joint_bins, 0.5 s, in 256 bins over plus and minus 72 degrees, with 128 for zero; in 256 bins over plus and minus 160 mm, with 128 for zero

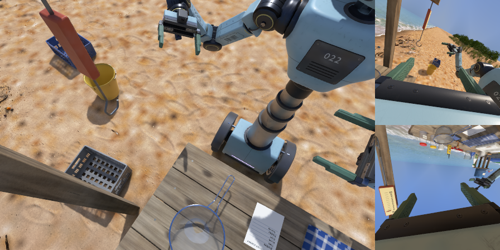R joints -14 37 65 128 110 -75 134, 314 -422 352, 82 56 -10, -56 77 -30, 110. L joints 46 22 -16 110 -75 73 -17, 418 41 401, -3 -100 -7, -97 1 22, 110. Torso joints 297. Camera 730 -135 782, -39 -24 -89, -53 85 1

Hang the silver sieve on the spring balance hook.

130 127 123 130 120 130 113 255 128 128 128 128 128 128 128 255 128
